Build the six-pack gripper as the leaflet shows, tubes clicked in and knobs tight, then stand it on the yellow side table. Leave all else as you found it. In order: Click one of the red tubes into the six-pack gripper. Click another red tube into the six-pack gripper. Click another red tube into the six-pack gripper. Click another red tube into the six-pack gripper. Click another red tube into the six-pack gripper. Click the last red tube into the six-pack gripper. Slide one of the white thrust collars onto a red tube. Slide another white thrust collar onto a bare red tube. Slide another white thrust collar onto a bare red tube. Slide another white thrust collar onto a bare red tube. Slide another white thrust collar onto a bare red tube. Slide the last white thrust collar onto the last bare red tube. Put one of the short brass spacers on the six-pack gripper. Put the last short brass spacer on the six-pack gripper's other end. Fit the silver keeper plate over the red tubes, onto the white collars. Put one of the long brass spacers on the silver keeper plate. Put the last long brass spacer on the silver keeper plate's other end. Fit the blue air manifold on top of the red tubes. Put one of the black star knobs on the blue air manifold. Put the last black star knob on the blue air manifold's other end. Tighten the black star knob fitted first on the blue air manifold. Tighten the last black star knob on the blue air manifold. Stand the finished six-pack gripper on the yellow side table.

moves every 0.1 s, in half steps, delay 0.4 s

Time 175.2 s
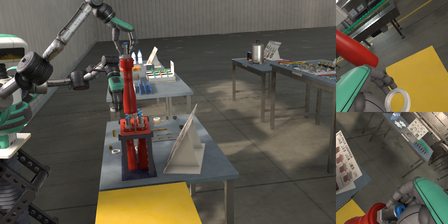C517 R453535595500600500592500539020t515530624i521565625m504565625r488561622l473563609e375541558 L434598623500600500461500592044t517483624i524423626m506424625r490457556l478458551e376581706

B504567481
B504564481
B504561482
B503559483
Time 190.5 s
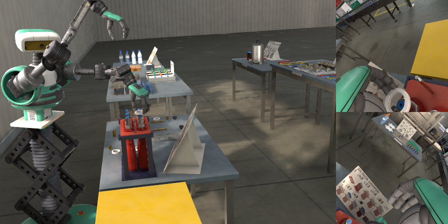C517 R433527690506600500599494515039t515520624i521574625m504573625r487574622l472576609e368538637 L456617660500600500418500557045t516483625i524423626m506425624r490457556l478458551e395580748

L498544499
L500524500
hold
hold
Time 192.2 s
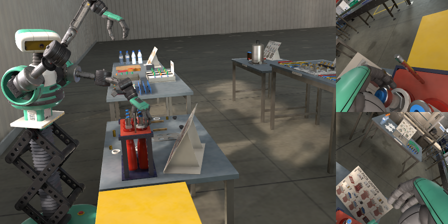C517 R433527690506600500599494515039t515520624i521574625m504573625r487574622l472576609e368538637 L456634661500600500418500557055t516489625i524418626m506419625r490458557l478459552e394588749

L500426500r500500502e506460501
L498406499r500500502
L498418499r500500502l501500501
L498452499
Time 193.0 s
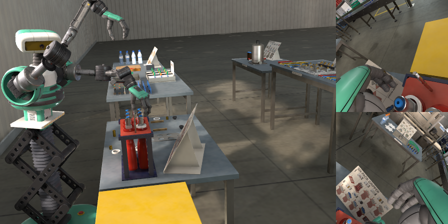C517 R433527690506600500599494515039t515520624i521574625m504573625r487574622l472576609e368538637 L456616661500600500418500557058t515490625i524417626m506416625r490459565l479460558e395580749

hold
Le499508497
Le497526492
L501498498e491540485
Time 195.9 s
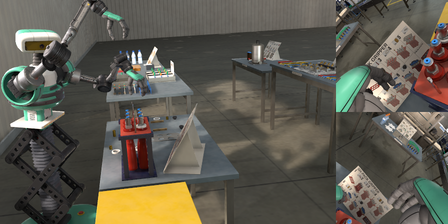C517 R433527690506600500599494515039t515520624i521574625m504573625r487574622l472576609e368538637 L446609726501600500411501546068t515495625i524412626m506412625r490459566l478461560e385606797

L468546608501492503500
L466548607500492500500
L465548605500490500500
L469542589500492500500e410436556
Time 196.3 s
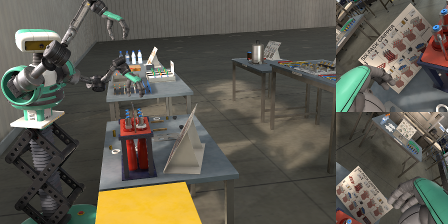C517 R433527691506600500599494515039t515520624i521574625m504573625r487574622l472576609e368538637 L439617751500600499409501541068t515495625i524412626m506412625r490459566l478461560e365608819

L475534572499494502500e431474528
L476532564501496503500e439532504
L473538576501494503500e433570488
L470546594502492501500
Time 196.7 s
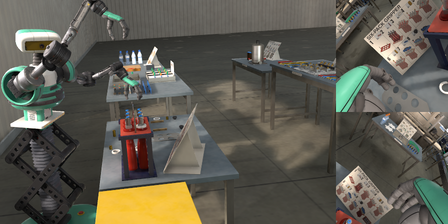C517 R433527691506600500599494515039t515520624i521574625m504573625r487574622l472576609e368538637 L433626772501600500407501535068t515495625i524412626m506412625r490459566l478461560e345598835

L465552605502490501500
L461552608502490501500
L462552606501492503500
L463552604501492503500
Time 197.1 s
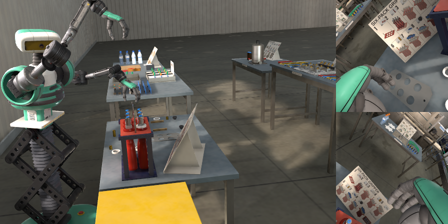C517 R433527690506600500599494515039t515520624i521574625m504573625r487574622l472576609e368538637 L428633786500600499405501533068t515495625i524412626m506412625r490459566l478461560e331608834

L465552605502492501500
L465552605502492501500
L463552604502492501500
L464550602500492500500
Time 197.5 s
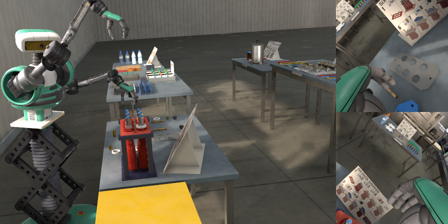C517 R433527691506600500599494515039t515520624i521574625m504573625r487574622l472576609e368538637 L422642804501600499404501528068t515495625i524412626m506412625r490459566l478461560e319616830

L464550602500492500500
R500500500 L466550603502492501500
L466550603502490501500
L466548603502490501500
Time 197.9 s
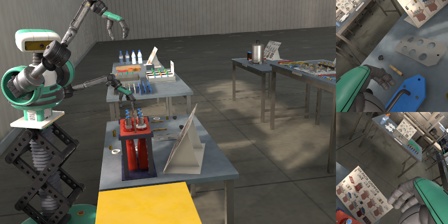C517 R433527690506600500599494515039t515520624i521574625m504573625r487574622l472576609e368538637 L414653828500600500402500522068t515495625i524412626m506412625r490459566l478461560e308621824

L464550602502492501500
L466550601500492500500
L474558578500494500500
L482564551502496501500
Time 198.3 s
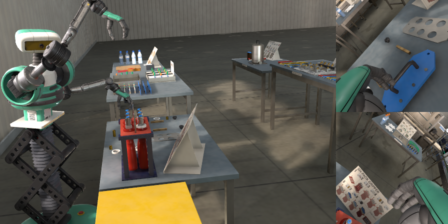C517 R433527691506600500599494515039t515520624i521574625m504573625r487574622l472576609e368538637 L408662846501600500401501517068t515495625i524412626m506412625r490459566l478461560e306622823

L492550523
hold
L500502500
hold
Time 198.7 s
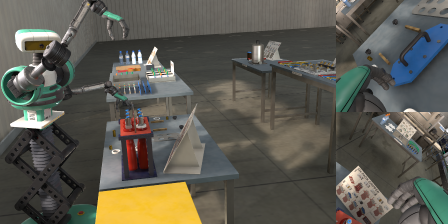C517 R433527691506600500599494515039t515520624i521574625m504573625r487574622l472576609e368538637 L401674866500600499401500511068t515495625i524412626m506412625r490459566l478461560e310623823

hold
L500532504
L499562508
L499576508
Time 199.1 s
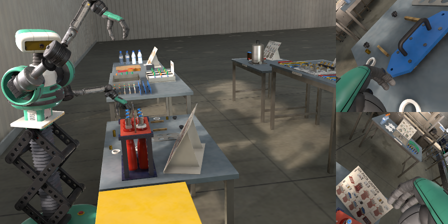C517 R433527691506600500599494515039t515520624i521574625m504573625r487574622l472576609e368538637 L400679868500600500401500511068t515495625i524412626m506412625r490459566l478461560e311623823

L499562506
L499548502e515506496
L498532499
L500516500
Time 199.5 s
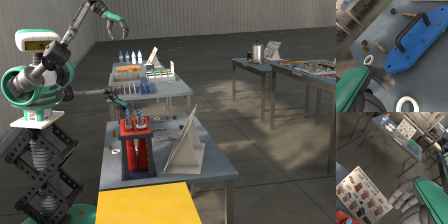C517 R433527691506600500599494515039t515520624i521574625m504573625r487574622l472576609e368538637 L400686869500600500401500511068t515495625i524412626m506412625r490459566l478461560e314626822

hold
Lt500497500i500501500m500502500
Lt500490500i500505500m500505500r500500497l501499498
Lt501483499i499508500m500508499
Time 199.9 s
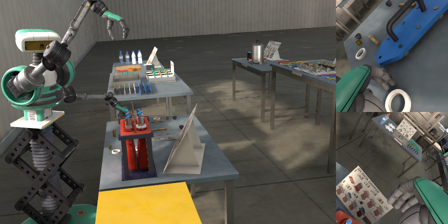C517 R433527691506600500599494515039t515520624i521574625m504573625r487574622l472576609e368538637 L400695870500600500401500511068t515495625i524412626m506412625r490459566l478461560e317626821

L498504499t501482499i499508500m500509499r500500497l501500497
L498502499t501483498i499509499m500509499r500500497l501500497
Lt500486498i500511499m500510499r500500497
L497500501t500488498i500511499m500511499r500500497l500500498
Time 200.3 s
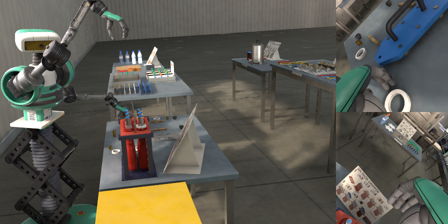C517 R433527690506600500599494515039t515520624i521574625m504573625r487574622l472576609e368538637 L400695870500600500401500511067t515494625i524413626m506413625r490459565l479461559e317626821

Lt500487498i500510499r500500497l500500498
Lt500485497i500510499l500500498
Li499509499r500499497l500499498
Lt501484497l500499498
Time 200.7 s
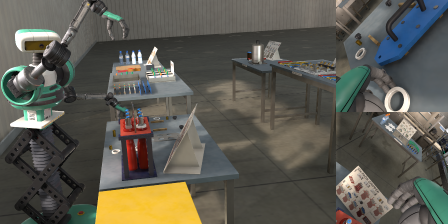C517 R433527690506600500599494515039t515520624i521574625m504573625r487574622l472576609e368538637 L400695870500600500401500511045t516481624i523420625m506422624r490460561l479460555e317626821

hold
hold
Lr499499499l500499499
hold
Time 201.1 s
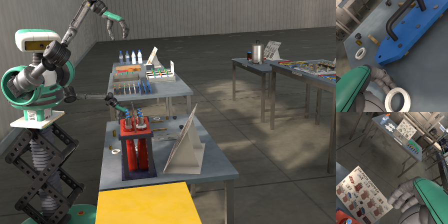C517 R433527690506600500599494515039t515520624i521574625m504573625r487574622l472576609e368538637 L400695870500600500401500511044t515482624i524422625m506423625r490459558l479460553e316626821

hold
L500498500
L500492500
L500482500
L505464489
L511442470500502500500
L522428444500504500500
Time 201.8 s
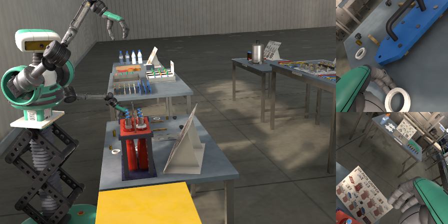C517 R433527691506600500599494515039t515520624i521574625m504573625r487574622l472576609e368538637 L400694870500600500401500511044t515482624i523422625m506423625r490458556l478459551e316626821

L532430422500506500500
L538436410498506499500
L539438406497506501500t503484497i499508499m500509498r500499499
L539436406497506501500
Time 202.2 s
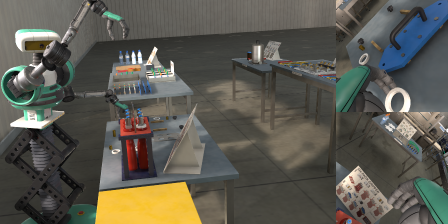C517 R433527691506600500599494515039t515520624i521574625m504573625r487574622l472576609e368538637 L401686866500600500401500512044t515482624i523422625m506423625r490458556l478459551e313625822

L541436407500506500500
L539438406498506499500
L539438406498508499500
L539436406498508499500t500484497
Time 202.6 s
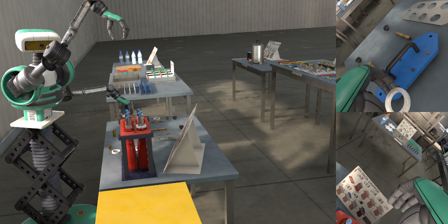C517 R433527691506600500599494515039t515520624i521574625m504573625r487574622l472576609e368538637 L410672846500600500401500516044t517482624i523422625m506424625r490457556l478459551e309624822

L539436406500506500500
L539436406500506500500
L539438406500506500500e549476524
L537438405498506499500
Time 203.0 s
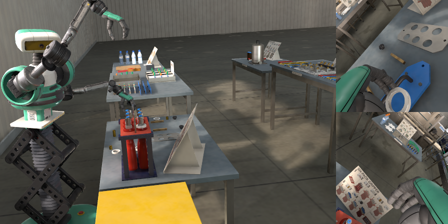C517 R433527691506600500599494515039t515520624i521574625m504573625r487574622l472576609e368538637 L418659827500600500402500521044t517482624i523422625m506424625r490457556l478459551e312622824

L536438404497506501500
L534438403497506501500
L535438402500506500500
L531440400500506500500t499484497i500508499
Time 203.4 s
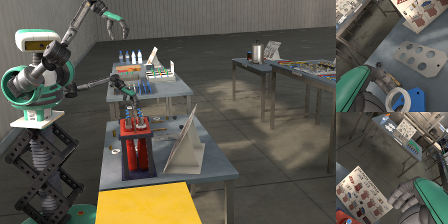C517 R433527691506600500599494515039t515520624i521574625m504573625r487574622l472576609e368538637 L425647808500600501403500524044t517482624i523422625m506424625r490457556l478459551e321618828

L529440399
L528440401498504499500
L528440401
L528442397498504499500
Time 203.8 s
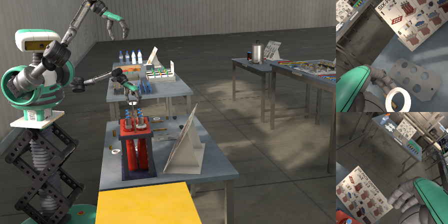C517 R433527691506600500599494515039t515520624i521574625m504573625r487574622l472576609e368538637 L432635789499600501404499528044t517482624i523422625m506424625r490457556l478459551e336610832

L527442394498504499500
L525440393499506497500
L524440395
L524440397499504497500
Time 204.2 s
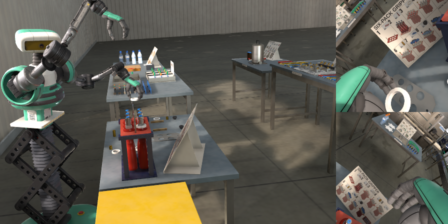C517 R433527691506600500599494515039t515520624i521574625m504573625r487574622l472576609e368538637 L437624769499600501404499529044t516482624i524422625m507424625r490457556l478459551e355608826

L525442398500504500500
L524446397500504500500
L523452392
L521462389499502497500
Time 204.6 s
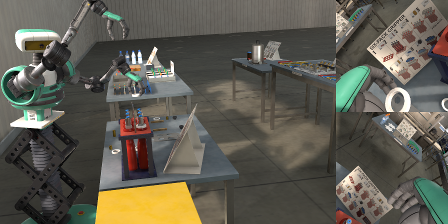C517 R433527691506600500599494515039t515520624i521574625m504573625r487574622l472576609e368538637 L443612748500600500405500532044t516482624i524422625m507424625r490457556l478459551e374610811

L520474386499502497500
L518490385t502484497i499508499
L517502383500502500500
L514516384
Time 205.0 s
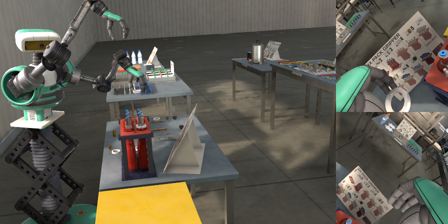C517 R433527691506600500599494515039t515520624i521574625m504573625r487574622l472576609e368538637 L448603727500600500406500534044t516482624i524422625m507424625r490457556l478459551e387604792

L511526385499502497500
L509536386e509478434
L508538388e508474433
L510542404e501484437
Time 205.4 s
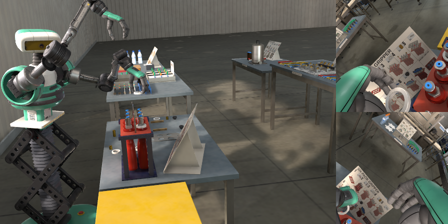C517 R433527691506600500599494515039t515520624i521574625m504573625r487574622l472576609e368538637 L451602707499600501406499535044t517482624i524422625m507424625r490457556l478459551e393601779

L506552426
L506548457
hold
L501508498
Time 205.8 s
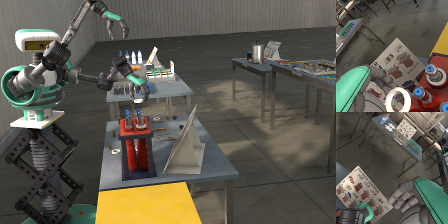C517 R433527690506600500599494515039t515520624i521574625m504573625r487574622l472576609e368538637 L453610682500600501407500536044t517482624i524422625m507424625r490457556l478459551e395596760

hold
hold
hold
hold
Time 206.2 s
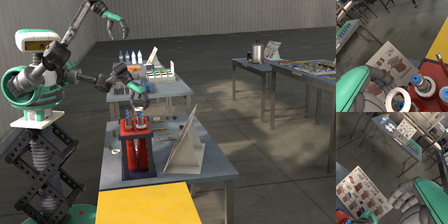C517 R433527690506600500599494515039t515520624i521574625m504573625r487574622l472576609e368538637 L454616676500600500407500536044t517482624i524422625m507424625r490457556l478459551e394597756

L498526505
L496552509
L497572507
L499570502
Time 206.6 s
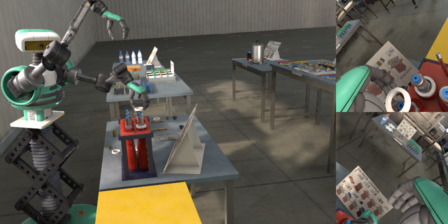C517 R433527690506600500599494515039t515520624i521574625m504573625r487574622l472576609e368538637 L454616676500600500407500536044t517482624i524422625m507424625r490457556l478459551e394598756

L500562500
L500548500
L500526500
hold
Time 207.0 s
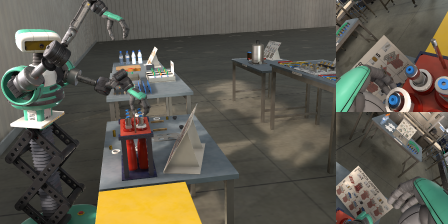C517 R433527691506600500599494515039t515520624i521574625m504573625r487574622l472576609e368538637 L453626677500600500407500536044t517482624i524422625m507424625r490457556l478459551e393602758

hold
Lt500488498i499506500m500507498
Lt500496500i500502500m500502500
Lt500501500i500499500m500499500
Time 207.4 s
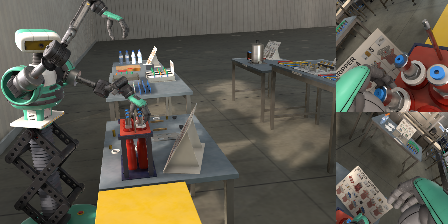C517 R433527690506600500599494515039t515520624i521574625m504573625r487574622l472576609e368538637 L453634677500600500407500536044t517482624i524422625m507424625r490457556l478459551e391607759

Lt500501500i500499500
Lt500501500i500498500m500498500
Lt500502500i500497500m500498500
Lt500506500i500495500m500494500r500501501l500501501
